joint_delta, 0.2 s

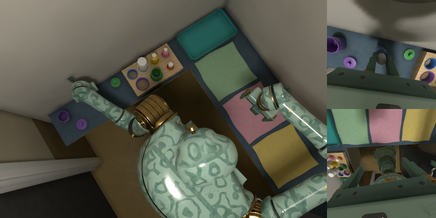R joints 119 12 -100 106 -95 95 -119, 348 5 412, 0 0 -100, 0 -100 0, 110. L joints -8 2 109 111 147 133 108, -95 584 122, 4 20 -98, 98 -19 0, 25. Torso joints 447. Base. Camera -31 123 1472, 11 11 -99, 73 -68 1

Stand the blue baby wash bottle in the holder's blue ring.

R500500500501500500500500 L480503492518494537497475
